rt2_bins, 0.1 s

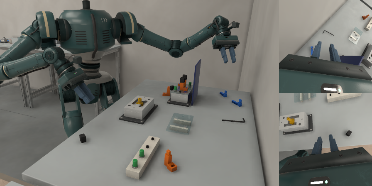R 466 -131 117, 45 46 -77, 72 -70 0, 24. L 554 507 224, 63 -24 -74, -36 -93 -1, 28. Base. Camera 1254 -326 438, -83 43 -35, 46 89 1

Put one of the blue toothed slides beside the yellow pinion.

0 128 128 128 128 128 128 200 129 139 114 128 128 134 191 128 128 128
